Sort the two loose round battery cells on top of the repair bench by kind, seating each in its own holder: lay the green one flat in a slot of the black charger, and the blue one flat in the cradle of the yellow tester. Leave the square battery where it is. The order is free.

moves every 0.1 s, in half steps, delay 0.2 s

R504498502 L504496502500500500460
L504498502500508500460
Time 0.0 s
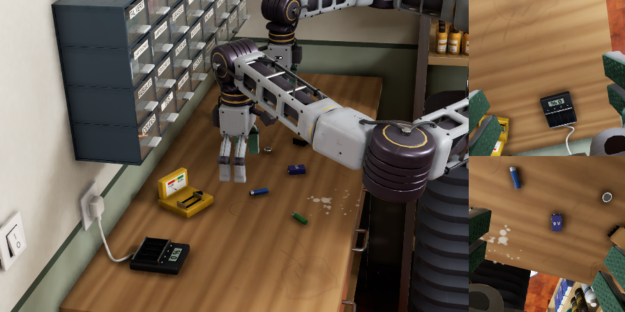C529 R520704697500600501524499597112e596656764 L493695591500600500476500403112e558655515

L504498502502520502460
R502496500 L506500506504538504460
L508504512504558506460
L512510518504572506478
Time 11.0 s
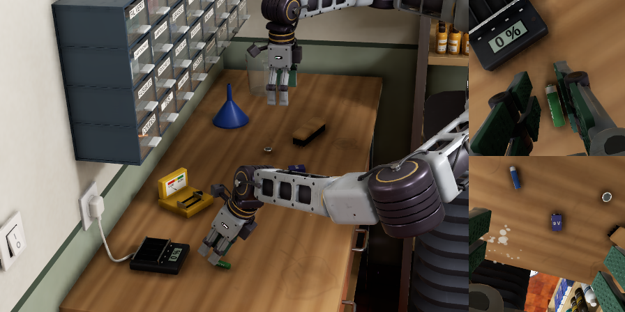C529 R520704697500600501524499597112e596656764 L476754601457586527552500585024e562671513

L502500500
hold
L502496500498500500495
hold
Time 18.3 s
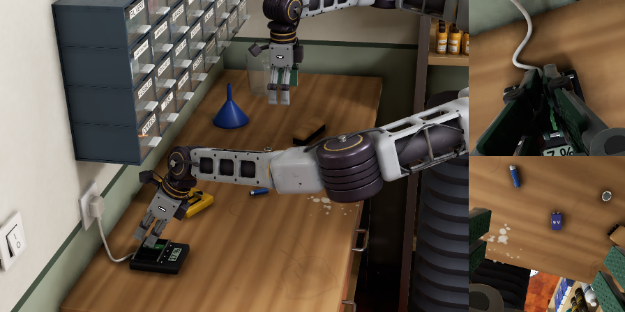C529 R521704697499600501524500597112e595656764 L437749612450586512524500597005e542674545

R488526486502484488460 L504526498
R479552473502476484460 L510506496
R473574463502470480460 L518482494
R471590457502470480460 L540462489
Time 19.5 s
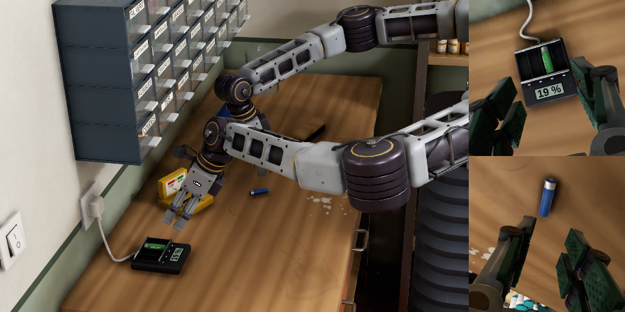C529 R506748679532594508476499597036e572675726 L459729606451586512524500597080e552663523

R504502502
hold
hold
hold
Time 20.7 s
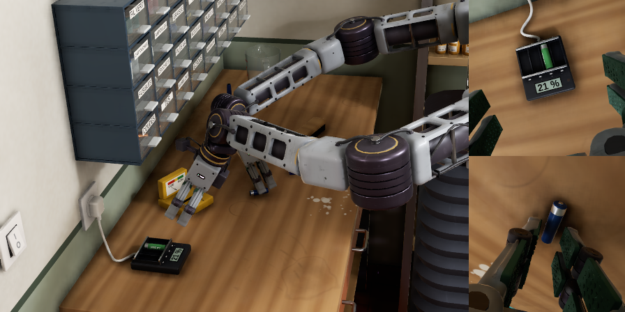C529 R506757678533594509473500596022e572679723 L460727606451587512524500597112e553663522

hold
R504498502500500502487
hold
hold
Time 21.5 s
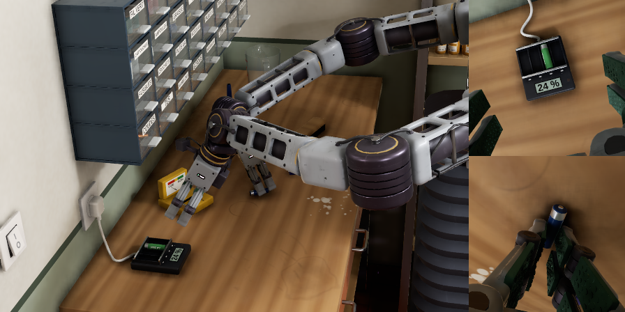C529 R506758678533594510473500596013e572679723 L460727606451587512524499597112e553663522

R496462498506524510500
R486460496510542516500
R478468489511560522500
R466474485511572526500
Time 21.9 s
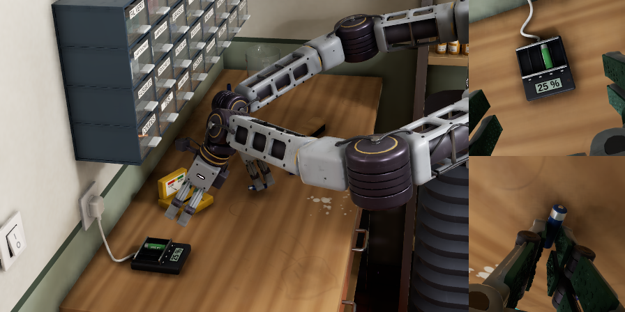C529 R505752677529595509486495599013e573676726 L460727606451587512524499597112e553663522

R456478483507574528500
R449480477505576528500
R445480475503576526500
R439482473499578526500
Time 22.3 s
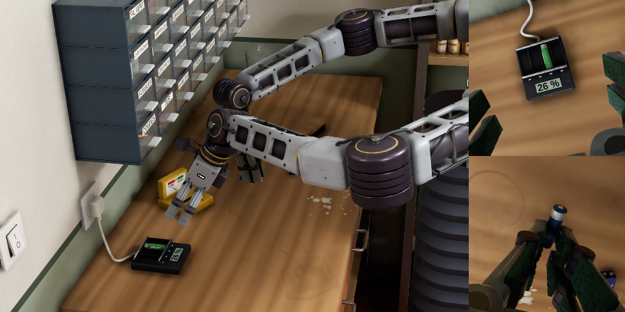C529 R496747674513599504539491592013e572673726 L460727606451587512524500597112e553663522

R435482472495578526500
R435486474491576526500
R435488472487576526500
R437490474485578524500
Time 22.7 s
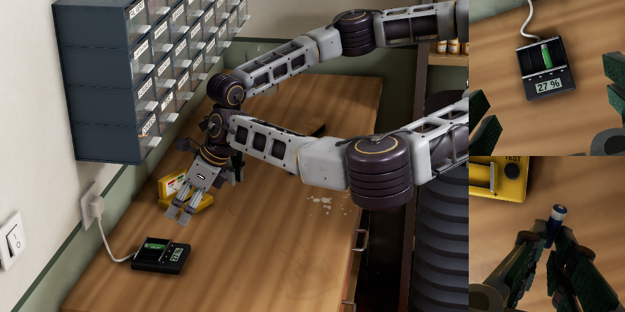C529 R482744667496600500584503555013e570672720 L460727606451587512524499597112e553663522

R441492475481576522500
R443496477479576522500
R450500479475574521500
R458504483473572521500
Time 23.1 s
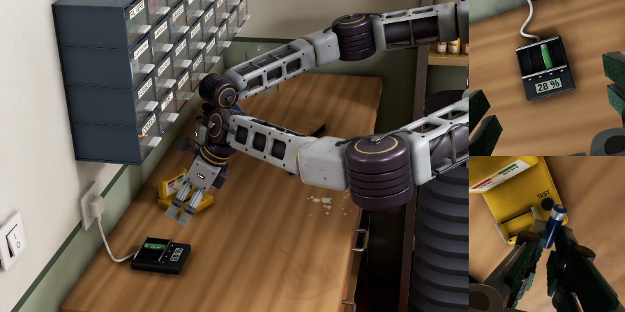C529 R468743661479598495598521499013e569673712 L460727606451587512524500597112e553663522

R470508487472566519500
R480508492476552515500
R490506498484534510500
R498504500490518504500
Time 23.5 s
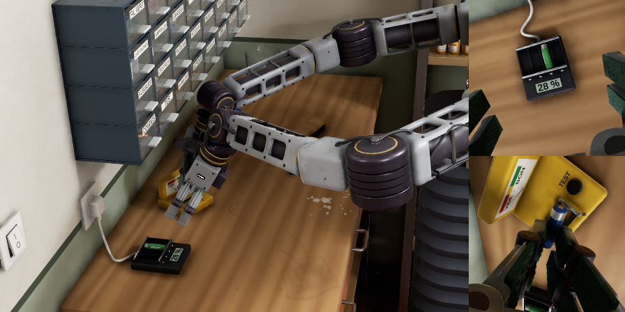C529 R459745657462592492580529447013e569676711 L460727606451587512524500597112e553663522

hold
hold
hold
R504496502
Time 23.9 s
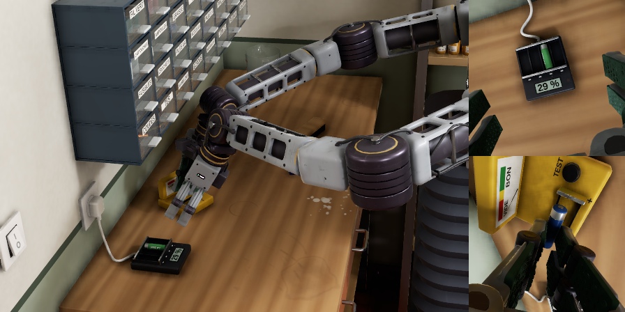C529 R457746657459591491572527436013e569677711 L460727606451587512524499597112e553663522

R504498500500500502500
R506504498
R508510496502500502500
R508512498
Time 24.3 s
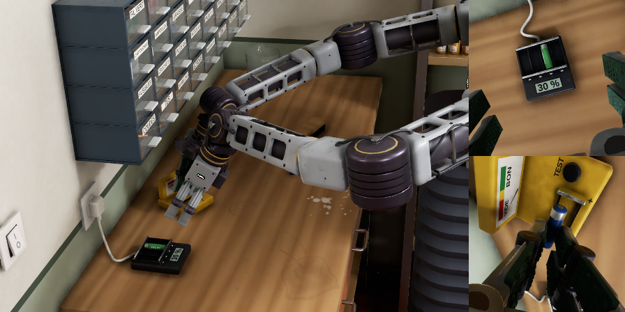C529 R457746656458590491572527437013e569677711 L460727606451587512524499597112e553663522

R506508500
R504508502
R504508502
R506508502
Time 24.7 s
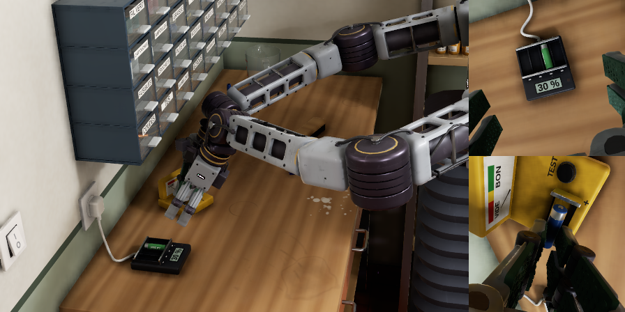C529 R458749656457590492572528437013e570679710 L460727606451587512524499597112e553663522

R504504502500500500510
R504504502498500500506
R504500502498500500500
hold
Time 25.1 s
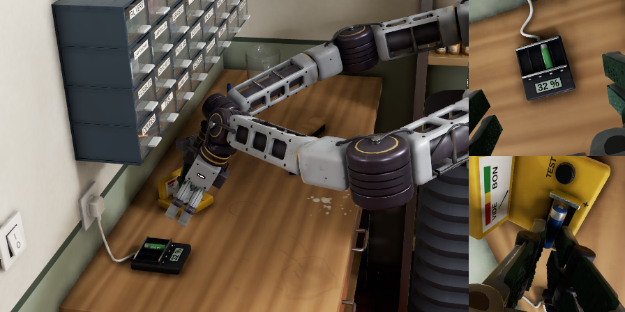C529 R458750656457590492572529437022e570679710 L460727606451587512524500597112e553663522

R506492502
R504482498
R502472494
R502474494
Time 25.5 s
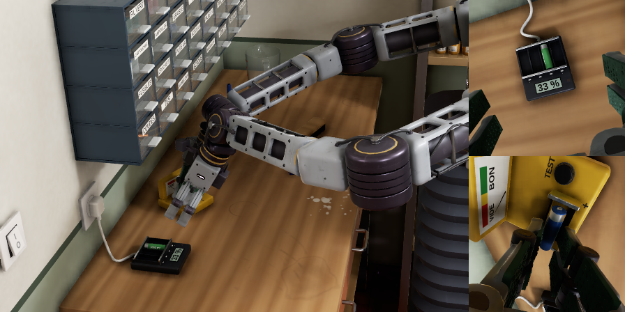C529 R458750656457590491572528437019e570679710 L460727606451587512524500597112e553663522

R504484498
hold
hold
R504496504500500500489
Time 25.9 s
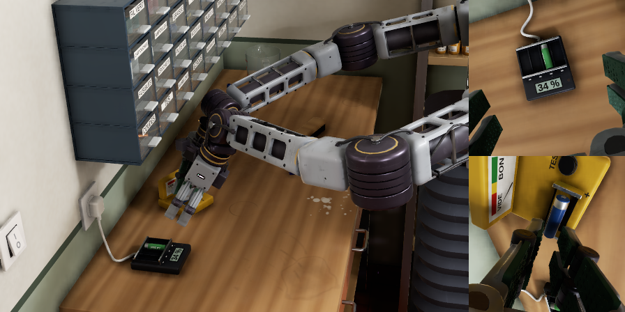C529 R458747654457590491572528437019e569677710 L460727606451587512524499597112e553663522

hold
hold
hold
R504498500
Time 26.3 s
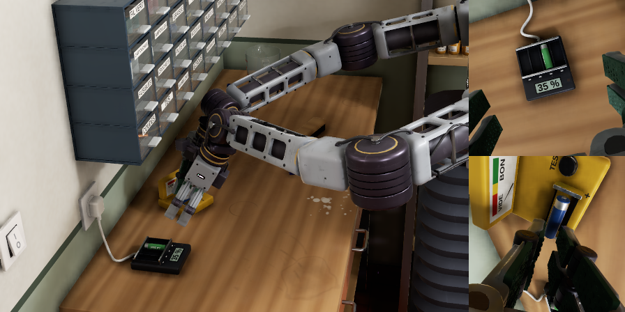C529 R458747655458590491572528437005e569677710 L460727606451587512524500597112e553663522

R504508502
R504518502
R504520502
R506526504
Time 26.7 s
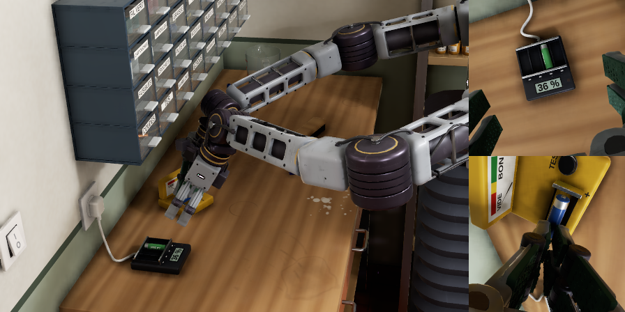C529 R457748655457590491572528437005e569678709 L460727606451587512524499597112e553663522

R506528502
R506526502 L500498502
R504524502
hold
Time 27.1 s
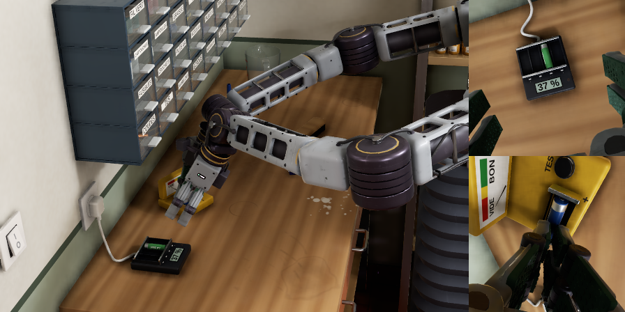C529 R458751655457590492572529437006e569679708 L460727606451586512524500597112e552663522

hold
R504512502
R506500502
R514478500
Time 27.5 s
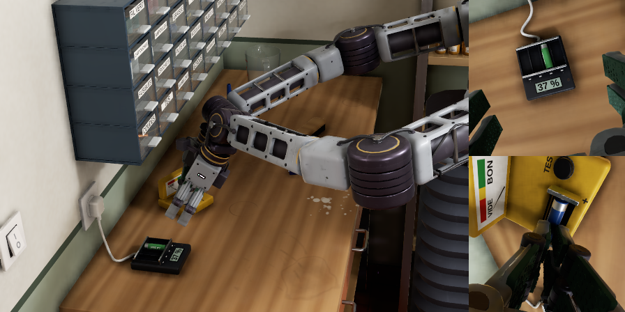C529 R458751655457590493572529437006e569679707 L460727606451586512524499597112e552663523

R524454497
R542434491
R556430487500500500540
R560434487500500500540
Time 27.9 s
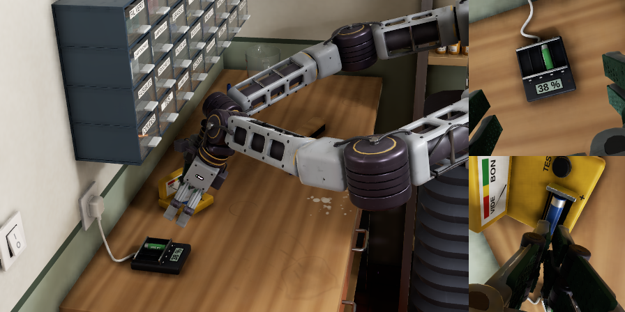C529 R460745654457590492572528437006e570676716 L459727606452587512524499597112e553663522

R558434487500500500540
R544448489500500498540
R528466493500500498540
R514482496498500498540
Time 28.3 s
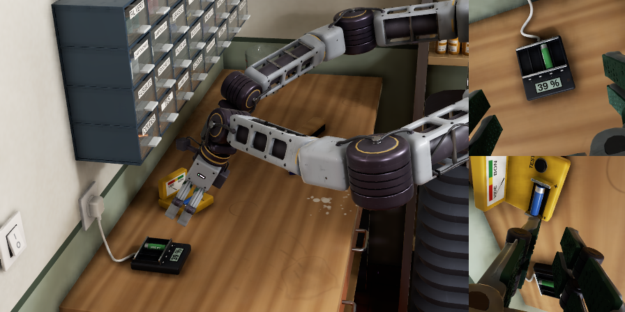C529 R473731651457590492572529437046e571670726 L460727606451586512524500597112e553663522

R506492500500500500540
R504496504500500500522
hold
R504496502
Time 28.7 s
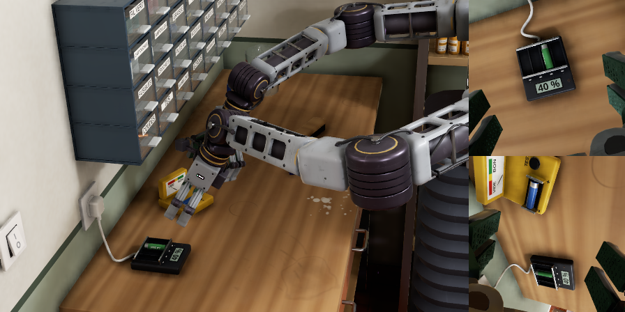C529 R475729650457590492572529437112e572669727 L460727606451587512524499597112e553663522

hold
hold
hold
hold
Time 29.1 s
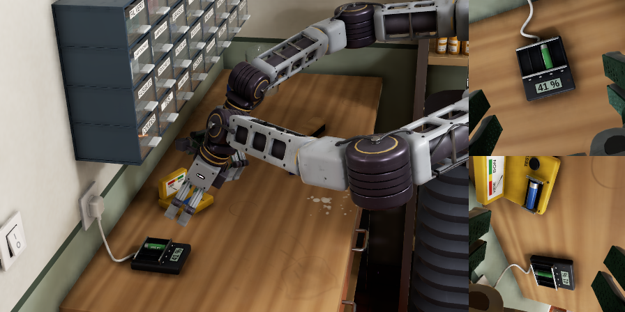C529 R475728650457590492572528437112e572669727 L460727606451587512524499597112e553663522

hold
R504496504
R506494504
hold
hold
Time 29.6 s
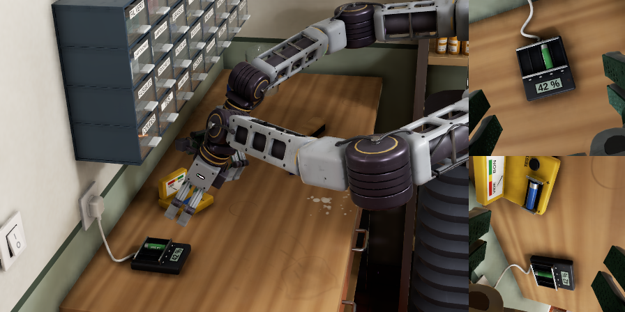C529 R475728651457590492572528437112e572669727 L460727606451587512524499597112e553663522

hold
hold
hold
hold
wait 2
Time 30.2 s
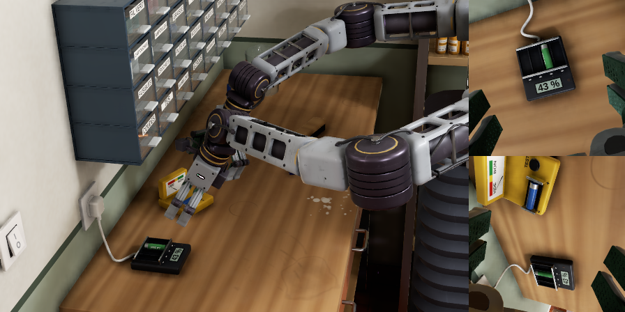C529 R475728651457590492572528437112e572669727 L460727606451587512524499597112e553663522

hold
hold
hold
hold
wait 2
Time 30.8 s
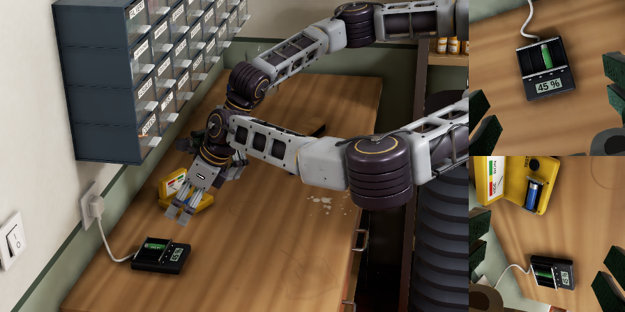C529 R475728651457590492572528437112e572669727 L460727606451587512524499597112e553663522

hold
hold
hold
hold
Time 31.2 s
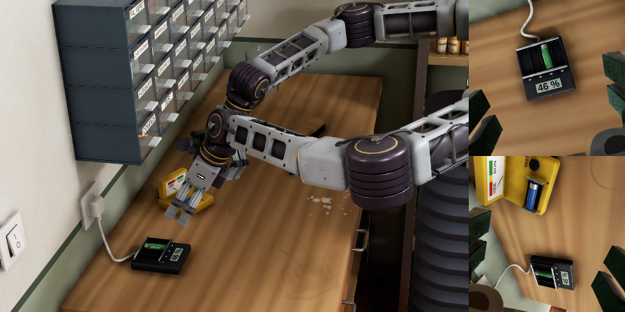C529 R475728651457590492572528437112e572669727 L460727606451587512524499597112e553663522

done
